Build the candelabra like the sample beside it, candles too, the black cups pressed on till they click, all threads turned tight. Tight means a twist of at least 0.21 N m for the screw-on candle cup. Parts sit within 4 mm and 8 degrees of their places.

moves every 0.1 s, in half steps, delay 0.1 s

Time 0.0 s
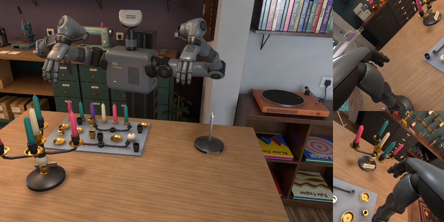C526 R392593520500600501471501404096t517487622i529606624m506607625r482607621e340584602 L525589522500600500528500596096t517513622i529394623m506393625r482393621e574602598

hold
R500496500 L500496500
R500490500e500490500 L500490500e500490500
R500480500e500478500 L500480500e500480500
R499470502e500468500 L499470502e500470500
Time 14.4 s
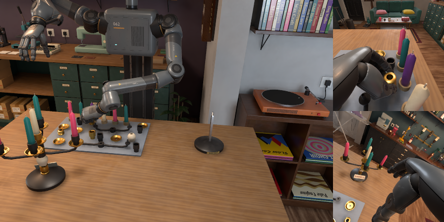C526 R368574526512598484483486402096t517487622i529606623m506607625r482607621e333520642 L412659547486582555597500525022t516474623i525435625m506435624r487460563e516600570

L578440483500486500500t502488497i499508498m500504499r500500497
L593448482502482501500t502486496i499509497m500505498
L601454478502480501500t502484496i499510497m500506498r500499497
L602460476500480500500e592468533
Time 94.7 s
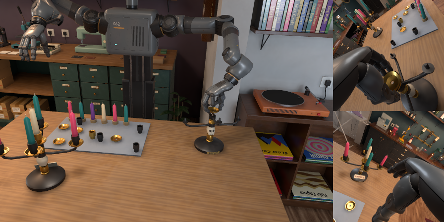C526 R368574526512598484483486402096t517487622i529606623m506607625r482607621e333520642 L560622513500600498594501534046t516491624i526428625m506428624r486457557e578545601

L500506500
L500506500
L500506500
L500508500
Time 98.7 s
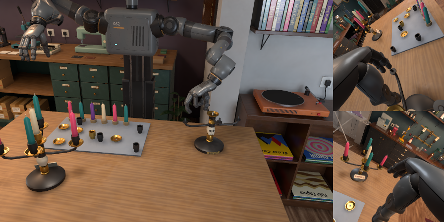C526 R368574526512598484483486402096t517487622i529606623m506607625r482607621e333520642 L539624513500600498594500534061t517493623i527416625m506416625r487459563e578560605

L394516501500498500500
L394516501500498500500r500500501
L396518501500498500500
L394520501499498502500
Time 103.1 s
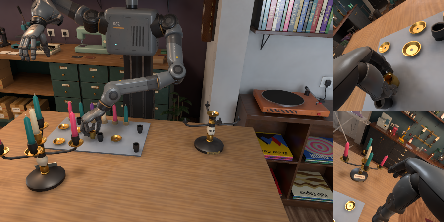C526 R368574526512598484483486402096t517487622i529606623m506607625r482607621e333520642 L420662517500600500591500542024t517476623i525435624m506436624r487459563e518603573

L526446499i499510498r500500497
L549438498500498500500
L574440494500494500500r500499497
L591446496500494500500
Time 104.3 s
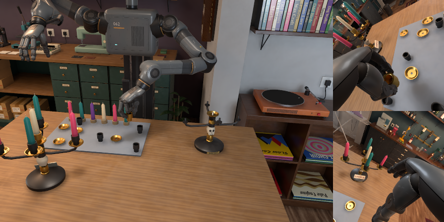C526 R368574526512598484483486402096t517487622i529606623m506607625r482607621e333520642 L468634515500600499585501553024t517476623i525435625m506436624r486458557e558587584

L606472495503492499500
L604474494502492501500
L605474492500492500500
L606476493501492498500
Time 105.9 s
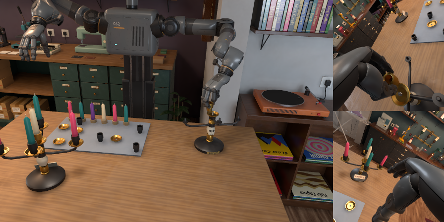C526 R368574526512598484483486402096t517487622i529606623m506607625r482607621e333520642 L557615511500600500572500570024t517476623i525435625m506436624r486458557e581550612

L521500501
hold
hold
hold
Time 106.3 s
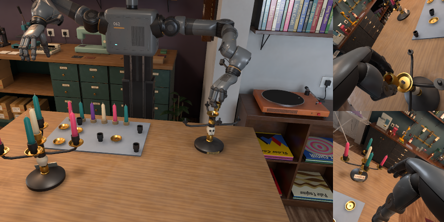C526 R368574526512598484483486402096t517487622i529606623m506607625r482607621e333520642 L563615511500600500571500570024t517476623i525435625m506436624r486458557e581551613

hold
hold
L497500503
L494502506501500503500
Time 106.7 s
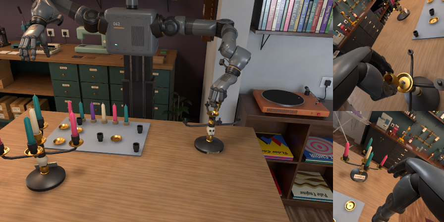C526 R368574526512598484483486402096t517487622i529606623m506607625r482607621e333520642 L563615511500600500571500570024t517476623i525435625m506436624r486458557e581550613

L491502507
L492502506501500503500
L494502506501500503500
L494506506501500503500
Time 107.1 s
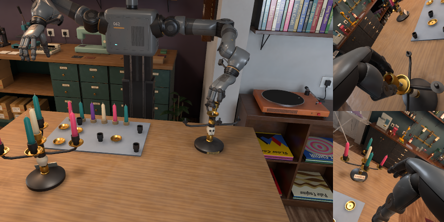C526 R368574526512598484483486402096t517487622i529606623m506607625r482607621e333520642 L561616512498600501571501570024t517476623i525435625m506436624r486458557e581550613

L496508505
L497508503
L497508501
L500508500
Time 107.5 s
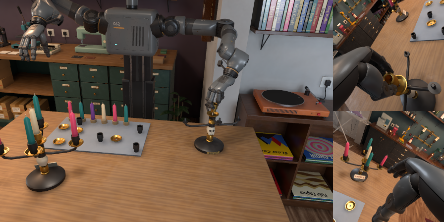C526 R368574526512598484483486402096t517487622i529606623m506607625r482607621e333520642 L560617513497600501571501570024t517476623i525435625m506436624r486458557e581551614

L500510500
L500510500
L500508500
L500508500
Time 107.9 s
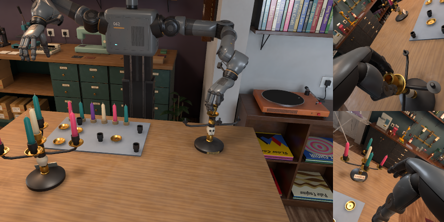C526 R368574526512598484483486402096t517487622i529606623m506607625r482607621e333520642 L560620513497600501571501570024t517476623i525435625m506436624r486458557e581552614

Le501498498
hold
hold
hold
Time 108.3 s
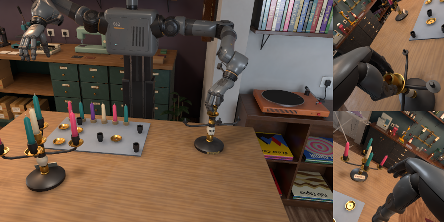C526 R368574526512598484483486402096t517487622i529606623m506607625r482607621e333520642 L560621513497600501571501570024t517476623i525435625m506436624r486458557e581553613

L502500501500530500500
L500500500500562500500
L498500499500574500500
L498500499500574500500
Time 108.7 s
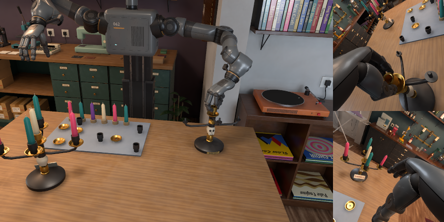C526 R368574526512598484483486402096t517487622i529606623m506607625r482607621e333520642 L560621513498600502588501547023t517476623i525435625m506436624r486458557e580559609

L500500500498576499500t500483496i499510497m500507498r500499499
L498500499498572499500
L498500499500544500500
hold
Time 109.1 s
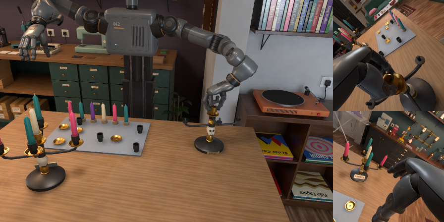C526 R368574526512598484483486402096t517487622i529606623m506607625r482607621e333520642 L560621513499600503600501496023t517476623i525435625m506436625r486457556e573568594

hold
hold
L500502500t500487497i500508498m500505498
L501504498t500496499i500503499m500502499
Lt500501500i500499500m500499500
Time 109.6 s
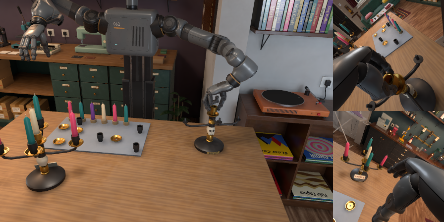C526 R368574526512598484483486402096t517487622i529606623m506607625r482607621e333520642 L560621513499600503600501495023t517476623i525435625m506436625r486457556e573568593

L500502500500494500500t500501500i500499500m500499500
L502500501499454497500t500501500i500498500m500498500e526476547
L501498503497412497500t500502500i500498500m500497500
L501496504497392497500t500504500i501494500m500494500r500501502
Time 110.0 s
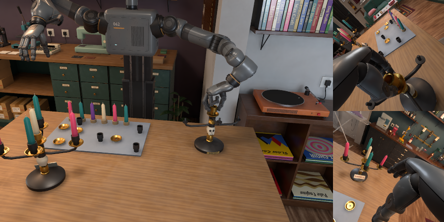C526 R368574526512598484483486402096t517487622i529606623m506607625r482607621e333520642 L560621513500600502600500509028t517478623i525433625m506435625r486457556e575566597

L501496504498390499500t500502500i501494500m500494500r500502505e530404585
L497496501499406502500t500499500i500496499r500503506
L495500496499424502500i500500499r500502506
L496504494500432500500t500498500i500501500r500501505e480384495
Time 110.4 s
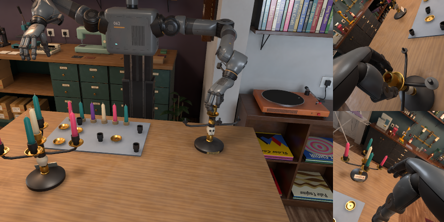C526 R369573526512598484483486403096t517487622i529606623m506607625r482607621e333520642 L561620514500600501566499575036t517481623i526427625m506428625r487459561e581548615

L499504497500440500500r500500504
L503500499500448500500
L501500503500454500500
L499500502499456502500e492480497
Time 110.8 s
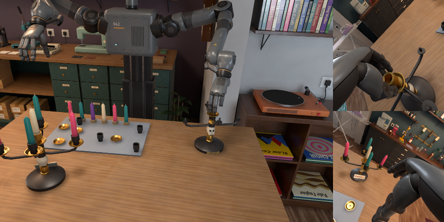C526 R368574526512598484483486402096t517487622i529606623m506607625r482607621e333520642 L561620513501600501524499597034t517479623i526428625m506428625r487460566e576527613

L500500500499456502500
L501500496500444500500
L501500496500426500500
L501498496498412499500e524578504
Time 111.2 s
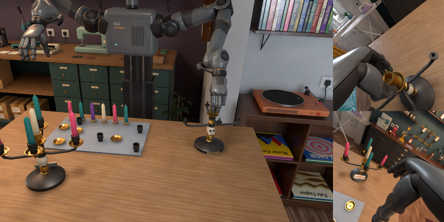C526 R368574526512598484483486402096t517487622i529606623m506607625r482607621e333520642 L561621513500600501492499600034t517479623i526428625m506428625r487460566e576527613

L503498497498400499500
L504498499500394500500e514636471
L502500501502392501500
L500500500503390499500
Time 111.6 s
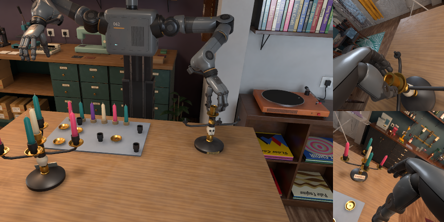C526 R368573526512598484483486402096t517487622i529606623m506607625r482607621e333520642 L561620513499600499429500570035t517479624i526428625m506428625r487460566e580549612

L498502499504388499500t501498500
L496500499504396499500t501497500e457560417
L497502501503436499500
L501500503503476499500
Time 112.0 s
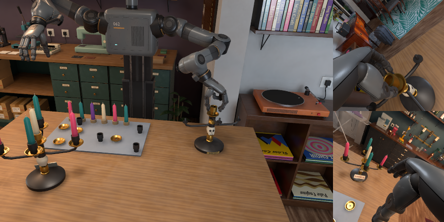C526 R368574526512598484483486402096t517487622i529606623m506607625r482607621e333520642 L561620513500600499400500492034t517479624i526428625m506428625r487460566e573569594

hold
hold
L500498500t500499500i500503500m500503500e503488499
L501498498500500500500t499499500i499506500m500506500e503480497
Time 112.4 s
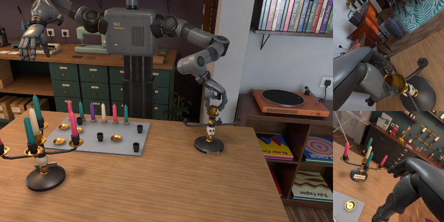C526 R368574526512598484483486403096t517487622i529606623m506607625r482607621e333520642 L561620513500600500401500488035t518479624i526428625m506428625r487460566e572570593

Le504480499
Li499506500m500506500
Li499506500m500506500
L499502502500508500500i499506500m500506500
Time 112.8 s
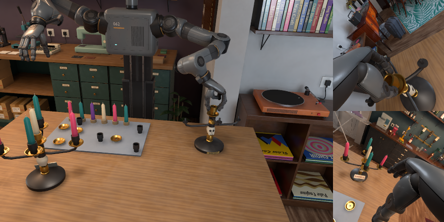C526 R368574526512598484483486402096t517487622i529606623m506607625r482607621e333520642 L561620513500600500401500487029t517480624i525434625m506434625r487460566e573566593

L498502499500546500500t500496499i500502499m500501499
L498502499499586502500t501489498i500504498m500503498r500500499
L498500499497608501500t501483496i499507497m500505497r500500497
L497500501498612499500t501480496i499509498m500508497
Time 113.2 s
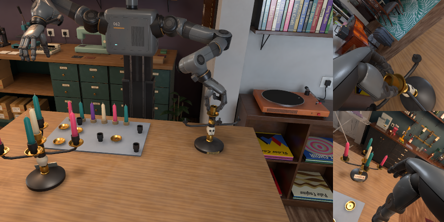C526 R368574526512598484483486402096t517487622i529606623m506607625r482607621e333520642 L561621512500600500405500530025t517478624i525437625m506437624r487460566e578556603

L497500501498612499500i499509498r500500497
L498500499500610500500t500483496i499510497r500500497
L497500501499602502500r500500497
L499502502499596502500r500500497
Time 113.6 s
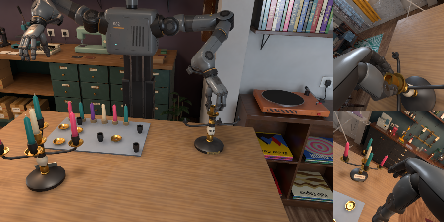C526 R368574526512598484483486402096t517487622i529606623m506607625r482607621e333520642 L561621512501600501448500585023t518476624i525436625m506437625r487460562e579539612

L499500502499582502500
L501500503499562502500r500499497
L501500503499550502500
L501500503500548500500
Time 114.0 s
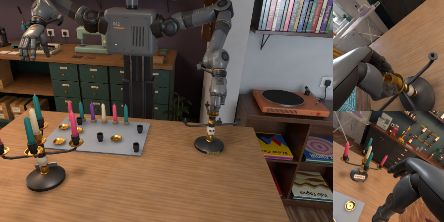C526 R368574526512598484483486402096t517487622i529606623m506607625r482607621e333520642 L560621513500600501510499599023t517476624i525436625m506437625r487459558e577528614

L501500503498548499500t500484496r500499499
L499500502500550500500
L499500502500556500500
L499500502500560500500
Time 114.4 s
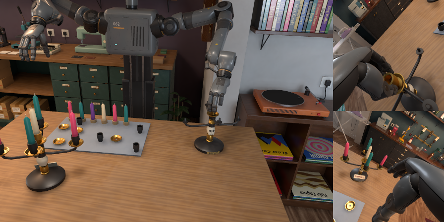C526 R368574526512598484483486402096t517487622i529606623m506607625r482607621e333520642 L560621513500600500540500592023t517476624i525436625m506437625r487458557e578531613

L499498502499562502500
L499498502500578500500
L501498503498598499500
L501498503498610499500
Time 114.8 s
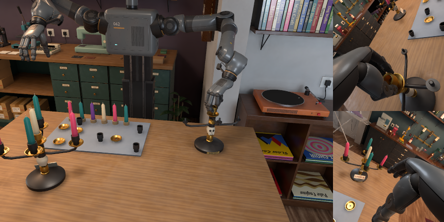C526 R368574526512598484483486402096t517487622i529606623m506607625r482607621e333520642 L560621513500600500584500554023t517477624i525436625m506437625r487458557e579550606

L502498501498606499500e469574419
L502498501500570500500
L500498500501528498500
hold
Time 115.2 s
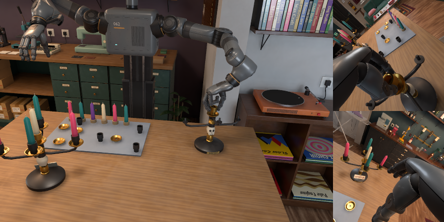C526 R368574526511598484483486402096t517487622i529606623m506607625r482607621e333520642 L560621514499600500600501498023t517477624i525436625m506437625r487458557e575560595

hold
hold
hold
L501496498t499484496m500509496r500499499
hold
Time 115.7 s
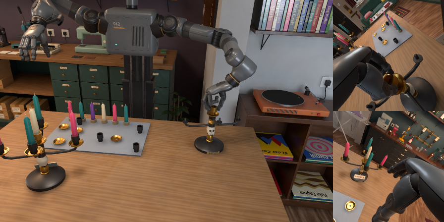C526 R368574526512598484483486402096t517487622i529606623m506607625r482607621e333520642 L560621514500600500600500495023t517477624i525436625m506437625r487458557e575560594

hold
Lt499491498i500506498m500505498
L501498498t500499500i500501500m500501500
Lt500501500i500499500m500499500
L501498498500492500500t500501500i500499500m500498500
L500498500500454500500t500502500i500498500m500498500
L502498501500412500500t500502500i500498500m500497500
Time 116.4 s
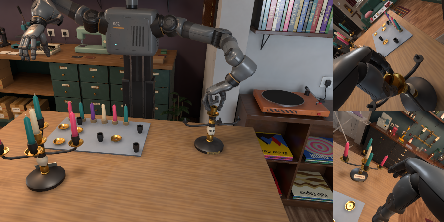C526 R368574526512598484483486402096t517487622i529606623m506607625r482607621e333520642 L560621513500600500600500497027t517479624i525434625m506435625r486457556e575560595

L501498503502392501500t500504500i501493500m500493500r500502504e526410577
L497498503502392501500t500502500i501495500r500501505
L496500501500410500500t500499500r500501505
L498504499500430500500t500497500r500501506
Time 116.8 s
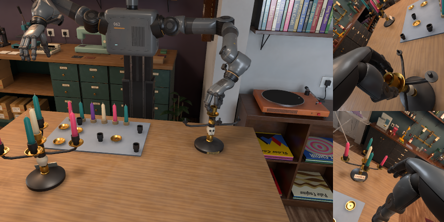C526 R369573526511598484483486402096t517487622i529606623m506607625r482607621e333521642 L561620513500600501578499563037t517482624i526429625m506429625r487458559e579544609

L501504498500440500500t500497500r500501505
L503504499500442500500i500500499m500501499r500501504
L503500499500446500500
L500500500499450502500
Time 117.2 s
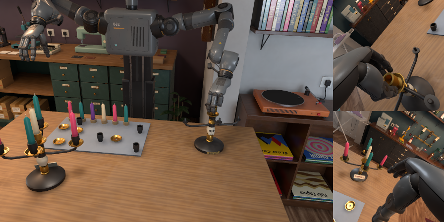C526 R368574526512598484483486402096t517487622i529606623m506607625r482607621e333521642 L561621513501600501535499594034t517479624i526428625m506428625r487460566e577530613

L498500499499452502500
L498500499500454500500
L501500498500446500500
L503500497500428500500
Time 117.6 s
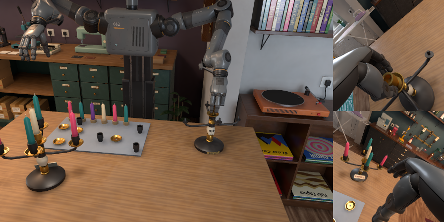C526 R368574526512598484483486402096t517487622i529606623m506607625r482607621e333521642 L560621513500600501501499600034t517479624i526428624m506429624r487460566e577528614

L503498497498414499500
L503496497498402499500
L503498499500394500500
L503500499502390501500
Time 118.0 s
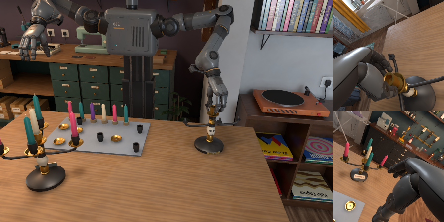C526 R368574526512598484483486402096t517487622i529606623m506607625r482607621e333521642 L561620513499600500439500579034t517479624i526428624m506429624r487460566e580545611

L501500498503388499500
L501500498503388499500e465604420
L498502499504394499500t500497499e458568420
L497502501504432499500
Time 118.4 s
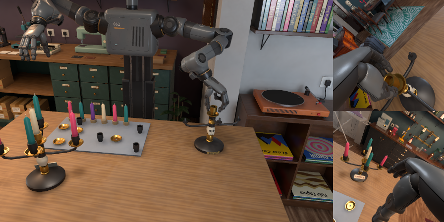C526 R368573526512598484483486402096t517487622i529606623m506607625r482607621e333520642 L561620512500600499400500509035t516480624i526428624m506429624r487460566e574566596

L497500501503472499500
Lt501498500
hold
hold
